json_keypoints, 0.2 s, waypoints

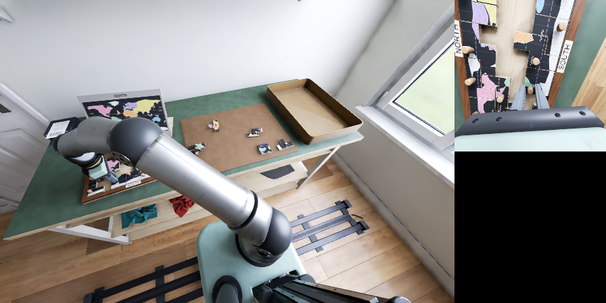R 438 512 35, 0 0 -100, -95 -32 0, 19. Base. Camera 3 128 631, 57 -18 -80, -30 -95 0
{"arm": {"points": [437.9, 511.6, 154.6, 456.2, 517.8, 34.5, 419.5, 505.5, 34.6]}, "base": [0.0, 0.0, 0.000]}

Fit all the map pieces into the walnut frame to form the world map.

{"arm": {"points": [438.0, 510.4, 171.4, 456.1, 516.6, 51.4, 419.9, 504.5, 51.4]}, "base": [0.0, 0.4, 0.000]}
